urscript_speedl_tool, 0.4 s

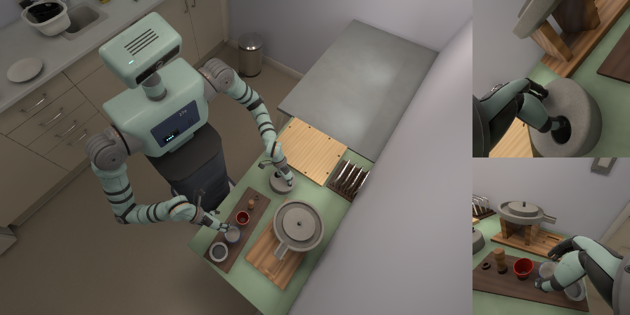R -86 927 184, 38 86 33, 66 0 -75, 48, tips 13 9 104, 18 70 106, 3 70 105. L 190 1054 389, 0 100 0, -71 0 70, 25, tips 13 -15 104, 13 -69 105, 6 -37 56. Base. Camera 1876, -3 90 44, 100 4 0

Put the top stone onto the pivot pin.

speedl(in_tool([0.000, 0.001, 0.001, 0.00, 0.00, 0.00]), a=5) # right
rq_move(103) # right
set_thumb([0.000, 0.000, 0.000]) # right
set_index([0.000, 0.000, 0.000]) # right
set_middle([0.000, 0.000, 0.000]) # right
speedl(in_tool([0.000, -0.001, -0.040, 0.00, 0.00, 0.00]), a=5) # left
rq_move(222) # left
set_thumb([0.000, 0.000, 0.000]) # left
set_index([0.000, 0.000, 0.000]) # left
set_middle([0.000, 0.000, -0.004]) # left
set_base([0.000, 0.000, 0.000])
